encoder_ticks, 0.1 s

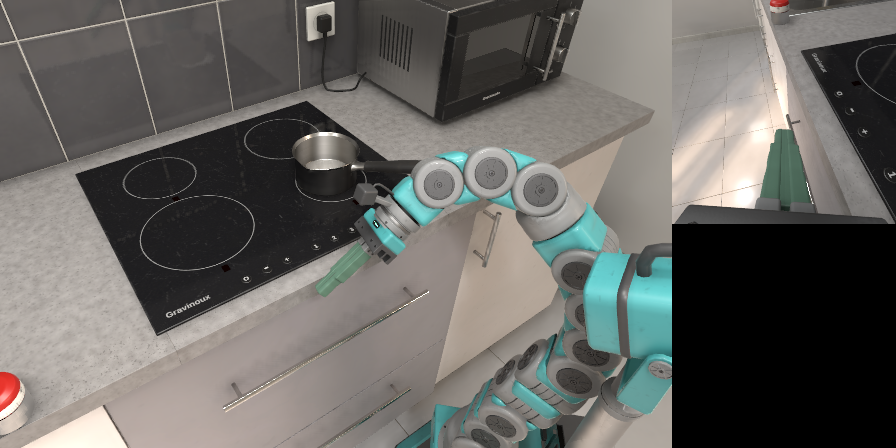R joints 22 -6 2 17 37 32 148, 390 73 957, 63 45 -63, 48 -87 -13, 0. Torso joints 111. Camera 279 583 1545, 14 -74 -66, -98 -18 0
2303,1976,2070,2246,2474,2410,3729,0,111

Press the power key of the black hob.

2305,2002,2052,2212,2436,2415,3780,0,111
